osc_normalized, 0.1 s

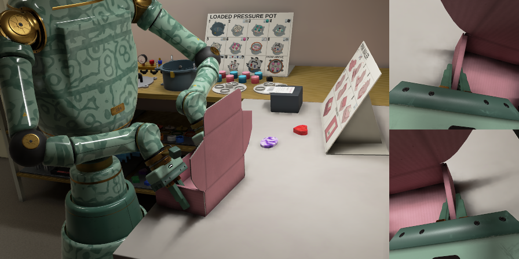R 474 -124 808, 57 2 -82, 5 -100 1, 9. L 457 104 814, 51 -1 -86, 6 -100 5, 11. Base. Camera 1154 -1006 1480, -54 75 -38, 83 55 -8

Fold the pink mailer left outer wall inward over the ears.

[0.000, 0.000, 0.000, 0.000, 0.000, 0.000, 1.00, 0.000, 0.000, 0.000, 0.000, 0.000, 0.000, 1.00, 0.000, 0.000, 0.000]
